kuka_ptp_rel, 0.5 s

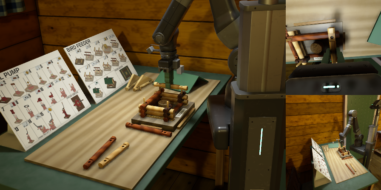R joints -71 30 118 0 32 4, 228 284 126, 0 0 -100, 92 -39 0, 19. Torso joints 443. Base. Camera -1163 256 669, 92 10 -39, 8 -100 -6

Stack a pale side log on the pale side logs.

PTP_REL {A1 0.03, A2 3.79, A3 0.59, A4 -0.01, A5 -4.39, A6 -0.02}
GRIP(15.2)
